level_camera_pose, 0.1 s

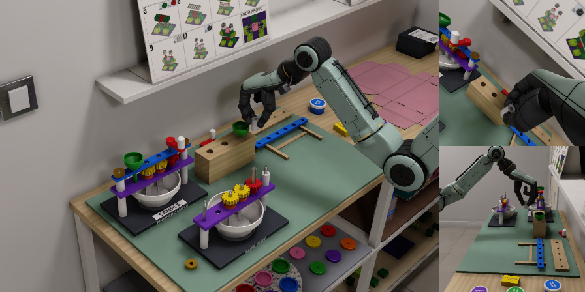R 118 817 1299, -3 100 3, -80 -4 60, 9, tips 20 40 149, 31 70 150, 8 66 150, -13 51 68. Base. Camera 1000, 1 57 82, 100 -3 0
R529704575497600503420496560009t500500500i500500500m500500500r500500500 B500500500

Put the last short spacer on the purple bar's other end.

R525702562498600502420497560000t500511497i499495498m500494497
